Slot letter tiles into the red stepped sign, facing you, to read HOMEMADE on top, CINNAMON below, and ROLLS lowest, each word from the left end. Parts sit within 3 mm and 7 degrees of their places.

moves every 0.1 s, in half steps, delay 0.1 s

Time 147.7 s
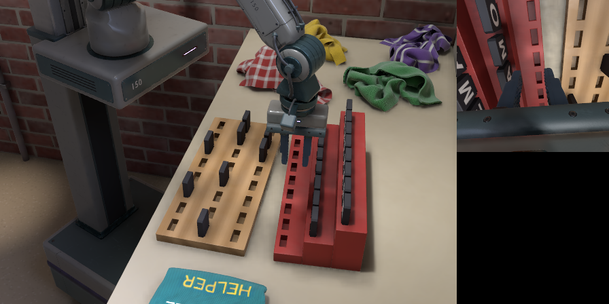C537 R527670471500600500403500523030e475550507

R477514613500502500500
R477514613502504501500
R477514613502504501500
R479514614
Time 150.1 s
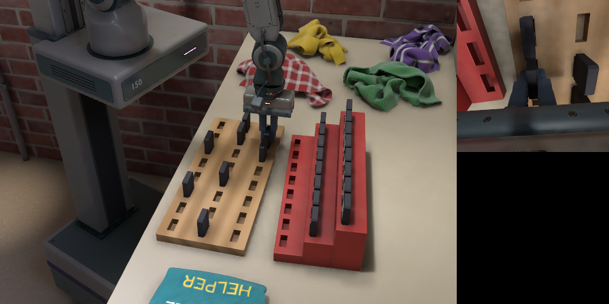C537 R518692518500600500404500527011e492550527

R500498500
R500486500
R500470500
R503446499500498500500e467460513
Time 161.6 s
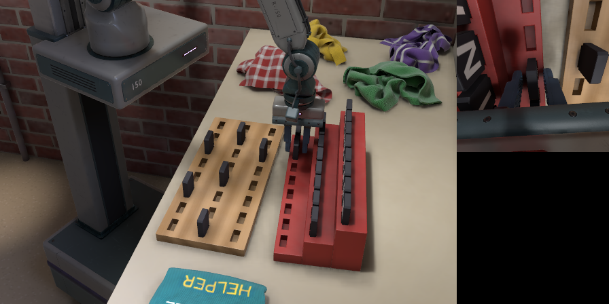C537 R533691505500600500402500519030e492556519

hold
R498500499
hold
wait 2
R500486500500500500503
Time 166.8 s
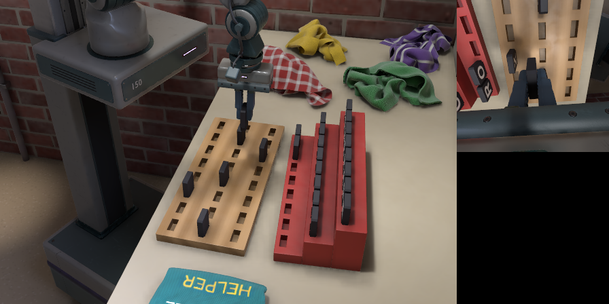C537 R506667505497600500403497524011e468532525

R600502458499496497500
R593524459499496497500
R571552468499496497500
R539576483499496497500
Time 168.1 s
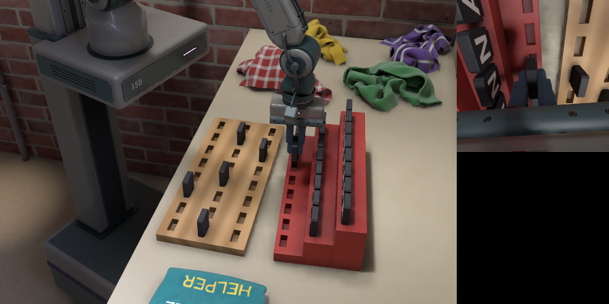C537 R531683494500600500402500519011e485552514

R500502500
R500506500
R500510500
R500510500
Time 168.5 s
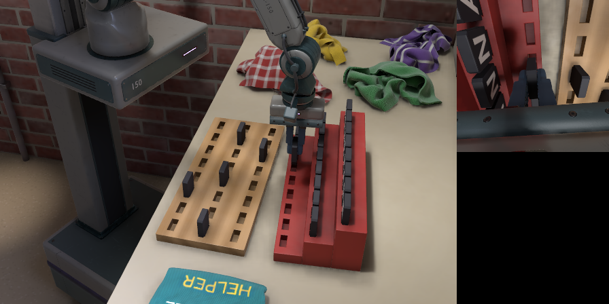C537 R531684494500600500402500519011e486552514

R500512500
R501512498
R501512498
R500510500
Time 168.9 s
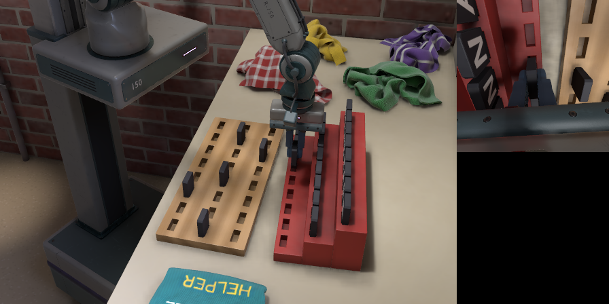C537 R531686494500600500402500519011e487554514

R499510502
R500510500
R500512500
R500512500
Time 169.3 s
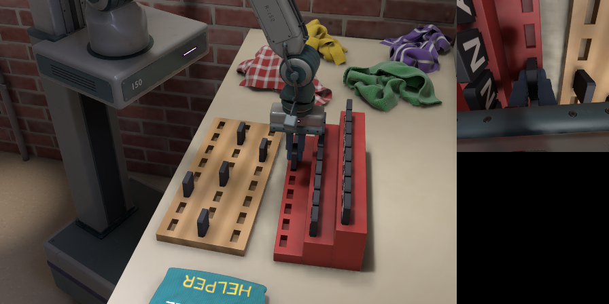C537 R531688494500600500402500519011e488555513

R500510500
R500510500
R500508500
hold
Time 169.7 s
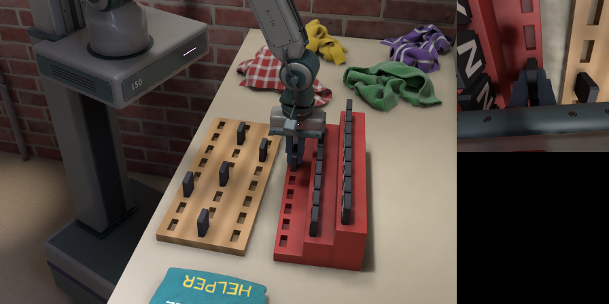C537 R531691494500600500402500519011e489557513

hold
hold
R500500500500500500519
hold
hold
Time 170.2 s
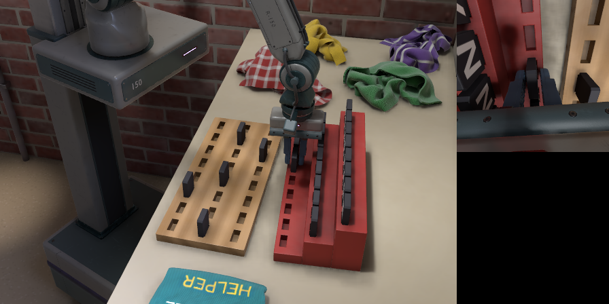C537 R531691494500600500402500519030e489557513

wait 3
R500486500
R498468499
R492442493500502500500
R479428481
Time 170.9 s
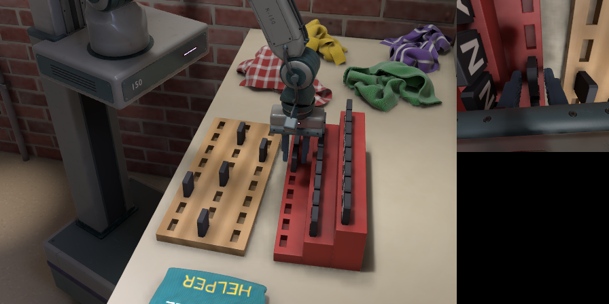C537 R531688494500600500402500519030e488555513

R456438459500502500500
R434460439500504500500
R422482426
R419494423500504500500
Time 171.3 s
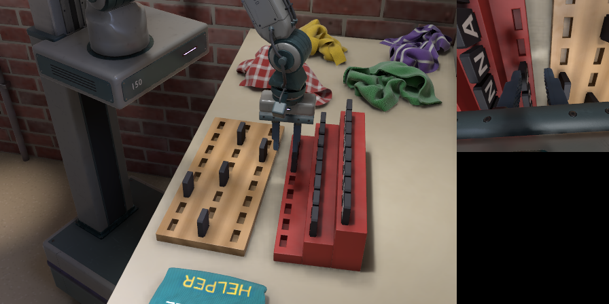C537 R523676487500600499402500521030e477547512

R416502424
R416502424500504500500e450502463
R416502424e449504465
R419500423500504500500e447506466
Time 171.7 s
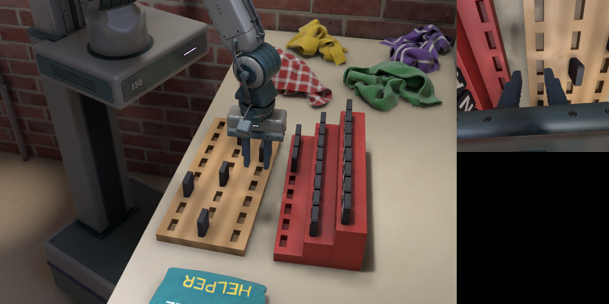C537 R504676470500600500403500524030e463546502

R417500422e445510465
R418502425500504500500
R425510429500504500500
R434520439
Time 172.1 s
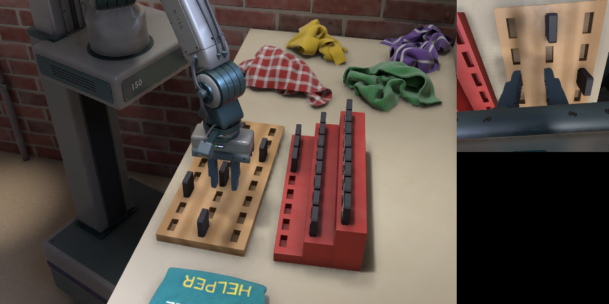C537 R490676456500600500403500525030e455548497

R458530460499502502500
R481532484
R497520497
hold
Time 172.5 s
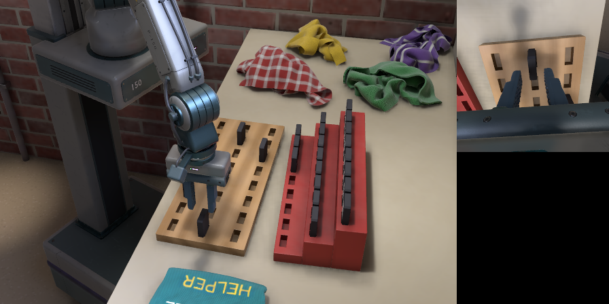C537 R480681448500600500404500527030e450553491

hold
hold
hold
R501512503
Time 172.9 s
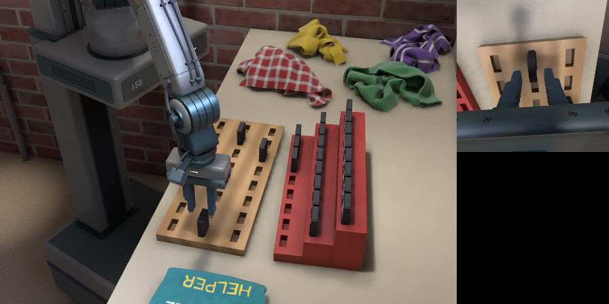C537 R480682448500600500404500527030e450553491

R501524503
R502536501
R503540499
R502538501
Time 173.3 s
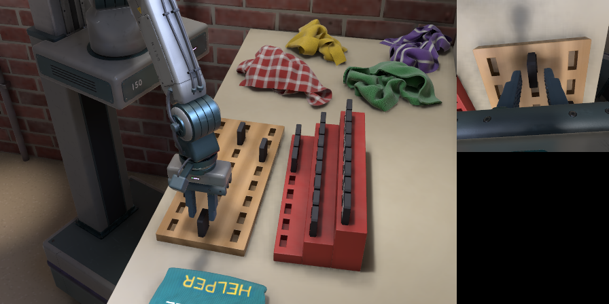C537 R481687448500600500404500527030e451556489

R500530500
R500516500
hold
R500500500
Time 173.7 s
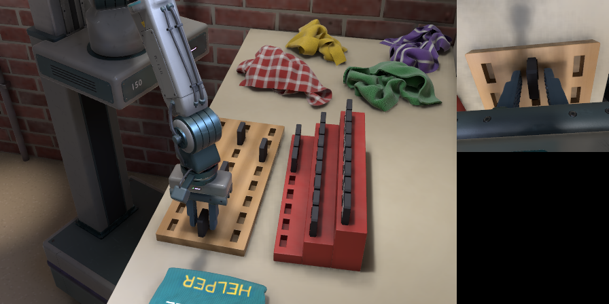C537 R481692448500600500404500527030e453560487

hold
hold
R500500500500500500470
hold
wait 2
